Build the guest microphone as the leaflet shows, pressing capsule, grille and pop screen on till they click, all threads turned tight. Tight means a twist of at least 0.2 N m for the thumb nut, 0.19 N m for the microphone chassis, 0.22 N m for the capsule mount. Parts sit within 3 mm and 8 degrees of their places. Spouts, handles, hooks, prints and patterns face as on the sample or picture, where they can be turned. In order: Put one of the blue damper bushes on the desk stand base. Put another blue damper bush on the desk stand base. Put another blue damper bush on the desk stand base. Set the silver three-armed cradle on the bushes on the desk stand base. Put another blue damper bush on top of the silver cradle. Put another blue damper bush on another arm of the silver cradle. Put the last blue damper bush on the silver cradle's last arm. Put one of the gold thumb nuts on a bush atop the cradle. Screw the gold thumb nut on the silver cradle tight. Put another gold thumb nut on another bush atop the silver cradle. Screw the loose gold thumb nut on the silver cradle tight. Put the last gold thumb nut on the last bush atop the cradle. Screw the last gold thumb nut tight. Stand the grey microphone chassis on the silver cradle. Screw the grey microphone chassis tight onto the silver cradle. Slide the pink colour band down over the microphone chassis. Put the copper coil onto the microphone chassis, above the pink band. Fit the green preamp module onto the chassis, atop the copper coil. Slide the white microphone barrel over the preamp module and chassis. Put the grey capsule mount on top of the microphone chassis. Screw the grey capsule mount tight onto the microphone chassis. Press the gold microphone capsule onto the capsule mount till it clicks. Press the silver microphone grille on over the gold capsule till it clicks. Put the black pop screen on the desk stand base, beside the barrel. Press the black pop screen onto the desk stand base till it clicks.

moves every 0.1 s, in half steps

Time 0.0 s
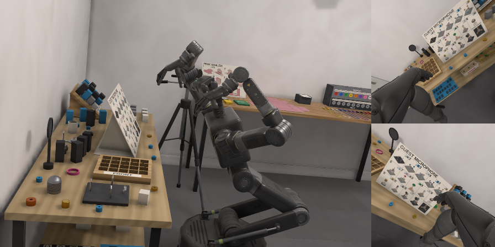C515 R497593765500600500400500495096t515488623i521606624m504606625r487607622l472604602e520585834 L545604676500600500600500505096t515512623i521394624m504394625r487393622l472396602e622610662

R501498503 L501498503
R503494503 L503494503
R506486502e504488499 L506486502e497494490
R509476503499500502500e507478498 L508476503499500502500e498486482
R510464501e510466501 L508468503e501474479
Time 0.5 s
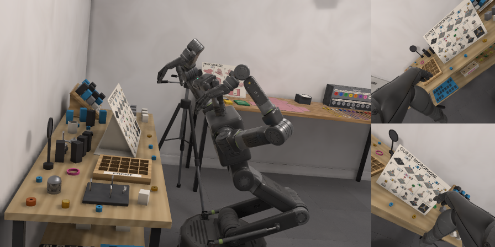C515 R498591765500600500400500495096t515488623i521606624m504606625r487607622l472604602e521583834 L545602676500600500600500505096t515512623i521394624m504394625r487393622l472396602e621609661

R508460503499500502500e510460501 L508462503499500502500e504462482
R503452503e515452501 L506452502e506450483
R503448503e517448500 L503446503e505444487
R501442503e520446497 L501442503e504440489
R501448503e518450498 L501446503e505444491
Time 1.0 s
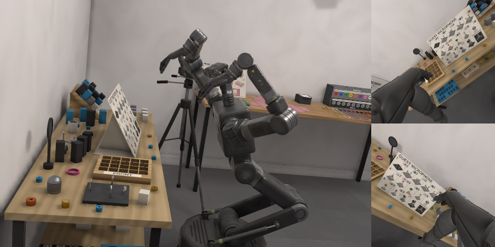C515 R499576765499600500400499495096t515488623i521606624m504606625r487607622l472604602e526570834 L546588676499600500600501505096t515512623i521394624m504394625r487393622l472396602e623596657

R501454503e515454499 L501454503e508450490
R501456503e515454501 L501456503e508452490
R501454503e515452499 L501454503e509450493
R501454503e515454499 L501454503e508450495
R501456503e515456499 L499456502e508452495
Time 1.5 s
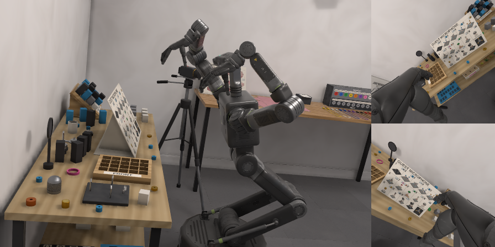C515 R499565765499600500400499495096t515488623i521606624m504606625r487607622l472604602e530558834 L547577676499600500600501505096t515512623i521394624m504394625r487393622l472396602e625582656

R499460502e513458499 L499458502e507454494
R499462502e511458500 L499460502e507456494
R499460502e511458500 L499460502e507454494
R499458502e513456499 L499456504e507452494
R499458504e513456499 L499456504e506450496
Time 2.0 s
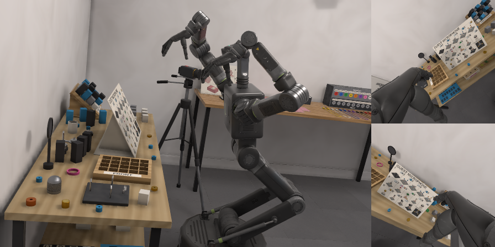C515 R499554764499600500400499495096t515488623i521606624m504606625r487607622l472604602e533547834 L546566676499600500600501505096t515512623i521394624m504394625r487393622l472396602e626569654

R499458504e511456498 L499458502e506454496
R497458503e511458498 L497456501e506454496
R497458501e512458496 L497456503e504454495
R497458501e510458495 L497456503e503452497
R497460503e510458497 L499460504e504456495
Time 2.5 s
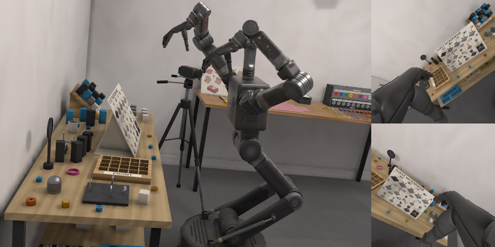C515 R499544764499600500400499495096t515488623i521606624m504606625r487607622l472604602e536536834 L546555676499600500600501505096t515512623i521394624m504394625r487393622l472396602e628556654

R497460503e510458497 L497458501e503454497
R497460503e510458497 L497458501e503454497
R497458503e508458495 L497456503e501454498
R497460503e508460496 L497458503e501456496
R497460503e507460494 L497458503e500456496
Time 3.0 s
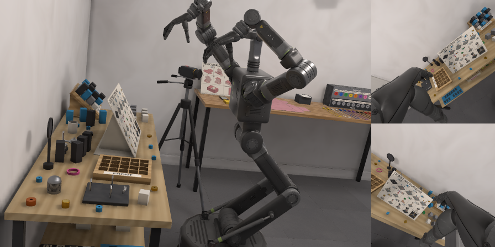C515 R498533765499600500400499495096t515488623i521606624m504606625r487607622l472604602e538525834 L546545676499600500600501505096t515512623i521394624m504394625r487393622l472396602e628544653

R497460503501500498500e507458494 L497458503501500498500e500456496
R497458503e507456494 L497456503e500454496
R497462503e505458498 L497460501e500458496
R497466503e502460501 L497464503e498464493
R497474503e499468502 L497472503e497472490
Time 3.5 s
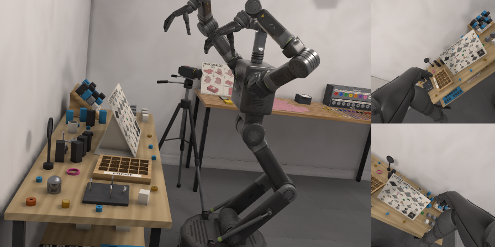C515 R498525765500600501400500495096t515488623i521606624m504606625r487607622l472604602e540515833 L545536676500600500600500505096t515512623i521394624m504394625r487393622l472396602e628532652

R497482503e500478500 L497482503e497484492
Le495496496
L497496501
hold
hold
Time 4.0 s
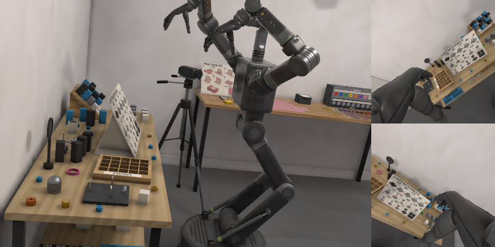C515 R498523765500600500400500495096t515488623i521606624m504606625r487607622l472604602e539512834 L545534675500600500600500505096t515512623i521394624m504394625r487393622l472396602e627530651

hold
hold
R500500500498500499500
R500502496495498496500
R503508486488496493500
R507512477481494489500
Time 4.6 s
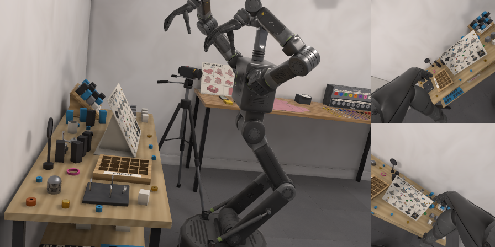C515 R498523763502600496400502493096t515488623i521606624m504606625r487607622l472604602e539513834 L545534675500600500600500505096t515512623i521394624m504394625r487393622l472396602e627530651

R510518467474492484500e486514508
R515518461467490479500e484518513
R522516453459490474500e479526516 L499498504
R531512447453490467500e475534516
R540504445447490459500e473540520
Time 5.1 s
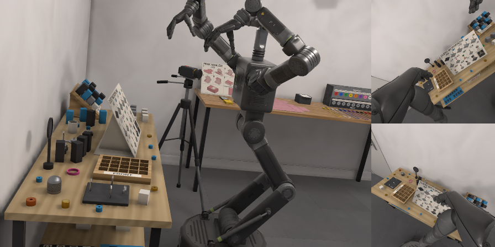C515 R506528748527589463404521480096t515488623i521606624m504606625r487607622l472604602e534519837 L545534676500600500600500505096t515512623i521394624m504394625r487393622l472396602e628530651

R548492446440492450500e472546524
R552476453436494442500e471552525
R553458462434496432500e470558527
R548436475431498423500e472564530
R539418493431500412500e473570532
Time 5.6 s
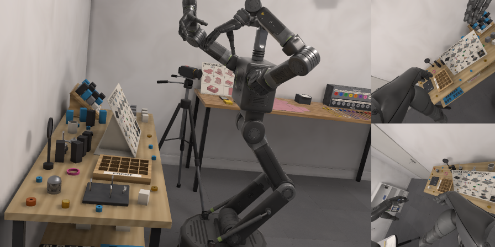C515 R520515736565526429428553454096t515488623i521606624m504606625r487607622l472604602e526533844 L545534676500600500600500505096t515512623i521394624m504394625r487393622l472396602e628530651

R522402515431500399500e477574534
R498394540435498390500e480580535
R470394563434498379500e484584537
R442400587438494374500e490586539
R411420605441490367500e496590544
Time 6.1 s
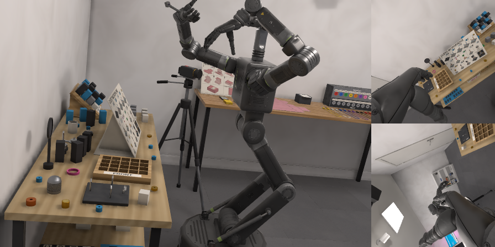C515 R513486750537426444494558419096t515488623i521606624m504606625r487607622l472604602e522553854 L545533676500600500600500505096t515512623i521394624m504394625r487393622l472396602e627530651

R387446620443486363500
R367484627447482363500
R355520629447478358500
R355562625447474358500
R365602614448472361500
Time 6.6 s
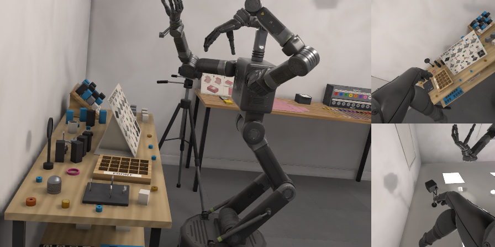C515 R478487780444420479543494410096t515488623i521606624m504606625r487607622l472604602e524576865 L545534676500600500600500505096t515512623i521394624m504394625r487393622l472396602e627530652

R382632603451474364500
R399658597453478365500e543570546
R418670597459488376500e547562545
R430678612468500385500e551546551
R439678644480516394500e557526564
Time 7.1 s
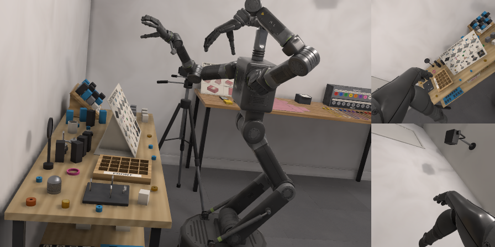C515 R450536810403520484496426433096t515488623i521606624m504606625r487607622l472604602e536592878 L545534676500600500600500505096t515512623i521394624m504394625r487393622l472396602e628530651

R455662675491528405500e562504573
R478650699501532413500e566490574
R507628702504530420500e568478570
R538610689503526424500e569470567
R562588671500522432500e567466560
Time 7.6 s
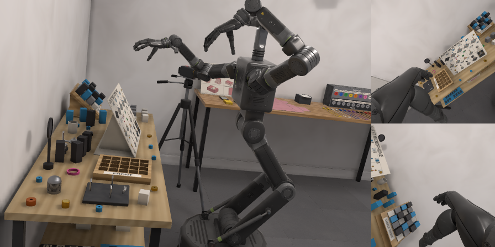C515 R452573860440580504433453443096t515488623i521606624m504606625r487607622l472604602e553589896 L545533676500600500600500505096t515512623i521394624m504394625r487393622l472396602e628530651

R578568645499518440500e561470549
R586548624497514445500
R589534604495510451500
R586520588495508457500
R579512568494504464500
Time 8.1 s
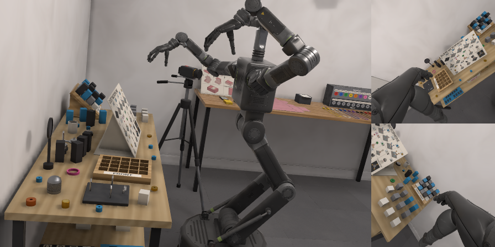C515 R476584889480598505413485452096t515488623i521606624m504606625r487607622l472604602e569582907 L545533676500600500600500505096t515512623i521394624m504394625r487393622l472396602e627530651

R571504555494502470500
R563498543495502474500
R551496534495502479500
R538496523497500486500
R525496514497500490500
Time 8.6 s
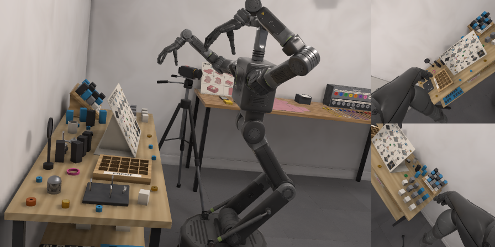C515 R491584898498600500412499453096t515488623i521606624m504606625r487607622l472604602e576576910 L545533676500600500600500505096t515512623i521394624m504394625r487393622l472396602e627530651

R512496507
hold
hold
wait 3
R497500497
hold
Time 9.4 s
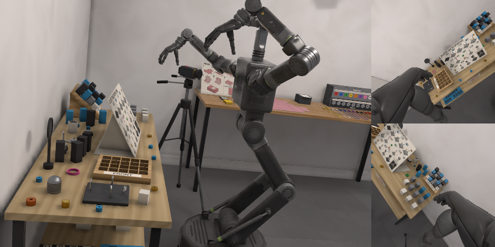C515 R492584899500600500412500453096t515488623i521606624m504606625r487607622l472604602e577576910 L545533676500600500600500505096t515512623i521394624m504394625r487393622l472396602e627530651

hold
R496498499
hold
hold
B502499504
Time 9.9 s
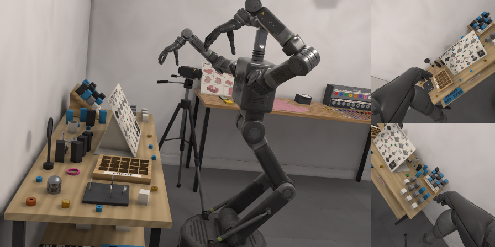C515 R492584898500600500412500453096t515488623i521606624m504606625r487607622l472604602e577576910 L545533676500600500600500505096t515512623i521394624m504394625r487393622l472396602e627530651

B506498513
B511497525
B516496537
B521495547
B525494555
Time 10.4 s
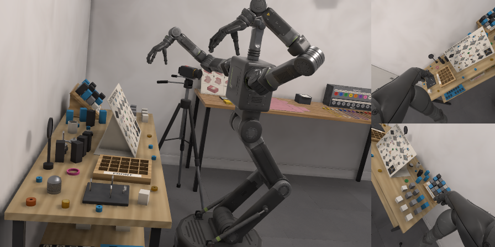C515 R470584885500600500418500443096t515488623i521606624m504606625r487607622l472604602e556576908 L550533671500600500599500517096t515512623i521394624m504394625r487393622l472396602e633530655

B529494563
B531493570
B534493576
B535492579
B537492582
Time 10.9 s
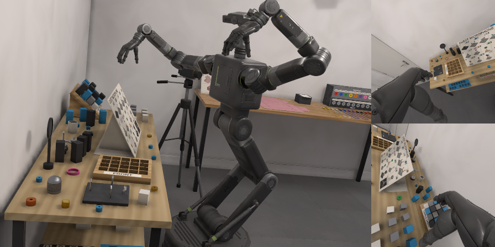C515 R429584847500600500436500423096t515488623i521606624m504606625r487607622l472604602e507576893 L563533662500600500590500543096t515512623i521394624m504394625r487393622l472396602e647530668

B536492581
B536493580
B535493578
B533493574
B529493567
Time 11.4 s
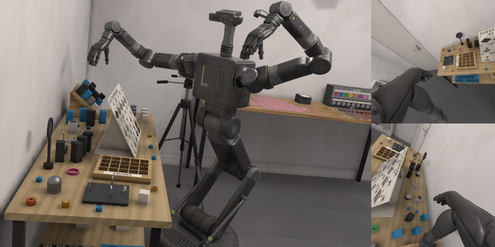C515 R397584796500600500460500408096t515488623i521606624m504606625r487607622l472604602e460576861 L577533655500600500575500566096t515512623i521394624m504394625r487393622l472396602e657530686

B526494559
B523494551
B518495541
B514496531
B508498519
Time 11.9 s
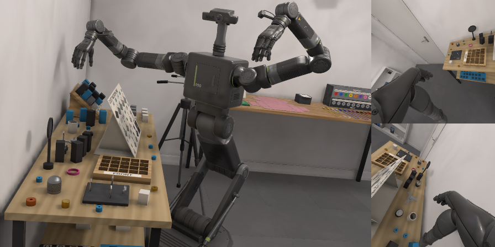C515 R386584765500600500475500403096t515488623i521606624m504606625r487607622l472604602e436576837 L586533654500600500564500577096t515512623i521394624m504394625r487393622l472396602e661530698

hold
hold
hold
hold
hold
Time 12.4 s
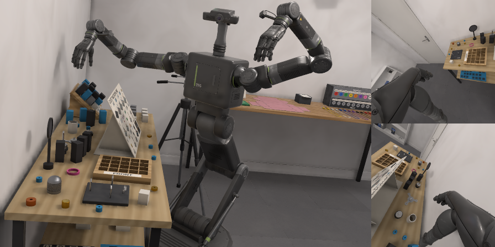C515 R387583764500600500475500403096t515488623i521606624m504606625r487607622l472604602e434576835 L588533655500600500563500578096t515512623i521394624m504394625r487393622l472396602e661530699

hold
hold
hold
hold
E498502
E486518
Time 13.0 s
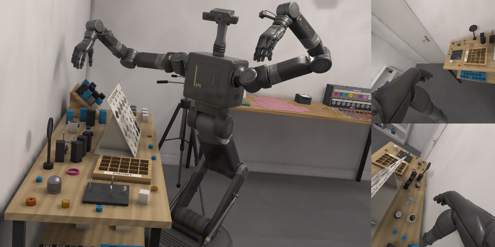C515 R387583764500600500475500403096t515488623i521606624m504606625r487607622l472604602e434576835 L587533654500600500563500578096t515512623i521394624m504394625r487393622l472396602e661530699

E464547
E437582
E416611
E405624
E410619
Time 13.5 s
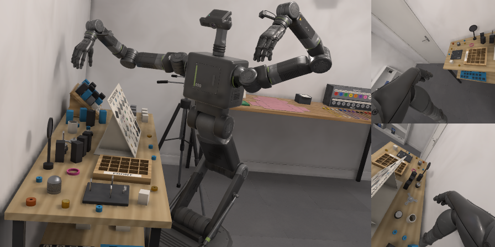C515 R387584764500600500475500403096t515488623i521606624m504606625r487607622l472604602e434576835 L587533654500600500563500578096t515512623i521394624m504394625r487393622l472396602e661530699

E427596
E454561
hold
hold
hold
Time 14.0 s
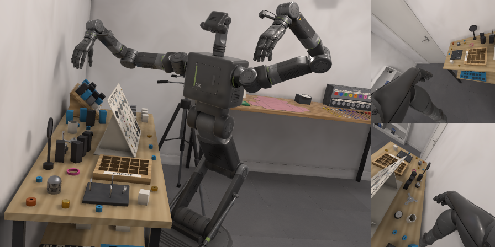C515 R387584764500600500475500403096t515488623i521606624m504606625r487607622l472604602e434576835 L587533654500600500563500578096t515512623i521394624m504394625r487393622l472396602e661530699

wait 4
Rr500499500
Ri501500500m501500500r500480501l501492504
Ri502500500m502500500r501448487l503463506
Ri502500500r502438457l507439486
Rr502461448l506449460
